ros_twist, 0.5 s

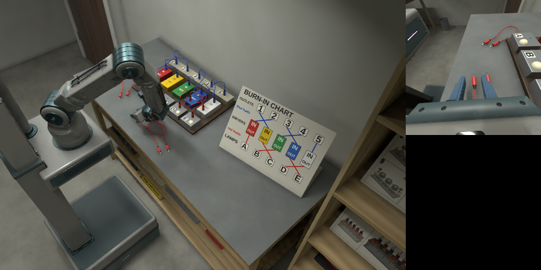R 367 3 53, -10 81 -58, 99 13 1, 34. Base. Camera -138 -1042 1164, 44 49 -75, 74 -67 -1

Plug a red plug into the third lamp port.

twist: {linear: {x: -0.002, y: 0.025, z: -0.048}, angular: {x: 0.00, y: 0.00, z: 0.02}}
gripper: {position: 0.024}
cmd_vel: {linear: {x: 0.000, y: 0.000}, angular: {z: 0.000}}
